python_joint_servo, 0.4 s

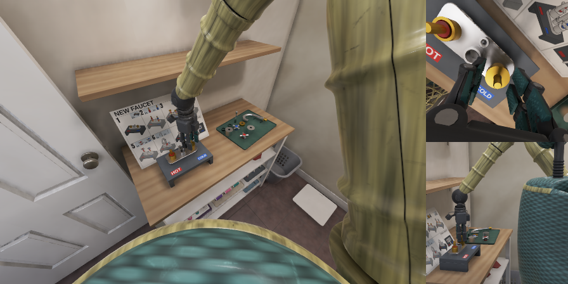R joints 145 -10 36 109 -20 -39 165, 601 136 129, 0 0 -100, 91 -41 0, 46. Torso joints 586. Base. Head 3 46. Camera 130 5 616, 70 4 -72, 5 -100 0
arm.servo_j([2.532, -0.176, 0.621, 1.901, -0.357, -0.675, 2.887])
arm.gripper.move(0.046)
torso.move(0.586)
base.move(0.000, 0.000, 0.000)
head.move(0.051, 0.798)

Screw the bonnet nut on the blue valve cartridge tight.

arm.servo_j([2.418, -0.039, 0.750, 1.900, -0.672, -0.768, 2.282])
